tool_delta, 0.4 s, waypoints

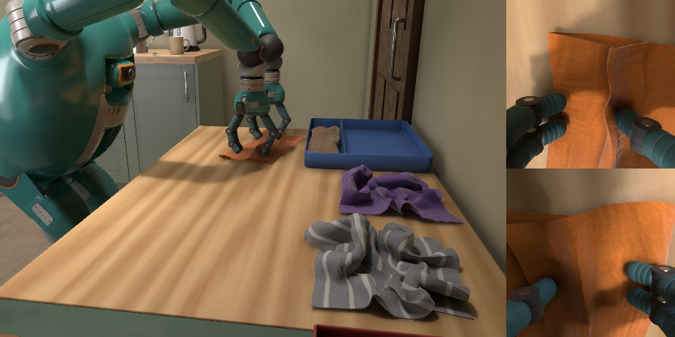R -5 300 1040, -1 100 1, -94 -2 33, 56, tips 0 -36 145, 12 36 146, -12 37 147. L 39 300 1180, -2 100 1, 94 2 -33, 39, tips 0 29 145, 12 -27 147, -12 -27 147. Base. Camera 318, 0 32 95, 100 1 0

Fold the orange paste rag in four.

R500496502501500500514t500496500i500507500m500504500 L501505502499501500517t500513501i500496500m500495500 B500500500
